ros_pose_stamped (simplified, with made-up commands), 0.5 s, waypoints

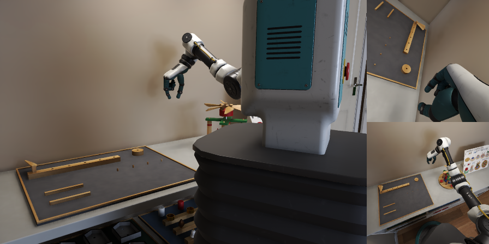R 549 -470 1063, 5 -7 -100, 67 74 -2, 13, tips 15 27 125, 15 66 126, 6 44 74, -10 40 66, -21 39 59. Base. Camera -114 610 1205, 49 -85 -20, -87 -49 0
pose: {position: {x: 0.5492, y: -0.4697, z: 1.0625}, orientation: {x: 0.357, y: 0.933, z: -0.024, w: 0.034}}
gripper: {position: 0.0125}
thumb: {thumb_x: 0.0148, thumb_y: 0.0274, thumb_z: 0.1247}
index: {index_x: 0.0154, index_y: 0.0659, index_z: 0.1256}
middle: {middle_x: 0.0064, middle_y: 0.0440, middle_z: 0.0741}
ring: {ring_x: -0.0098, ring_y: 0.0398, ring_z: 0.0663}
little: {little_x: -0.0213, little_y: 0.0393, little_z: 0.0593}
base: {forward: 0.0000, left: 0.0000, turn_left: 0.000}

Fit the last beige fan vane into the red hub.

pose: {position: {x: 0.5501, y: -0.4685, z: 1.0627}, orientation: {x: 0.357, y: 0.933, z: -0.025, w: 0.034}}
thumb: {thumb_x: 0.0151, thumb_y: 0.0282, thumb_z: 0.1247}
index: {index_x: 0.0153, index_y: 0.0661, index_z: 0.1256}
middle: {middle_x: 0.0064, middle_y: 0.0439, middle_z: 0.0742}
ring: {ring_x: -0.0098, ring_y: 0.0397, ring_z: 0.0656}
little: {little_x: -0.0211, little_y: 0.0392, little_z: 0.0591}
base: {forward: 0.0304, left: 0.0222, turn_left: 0.300}
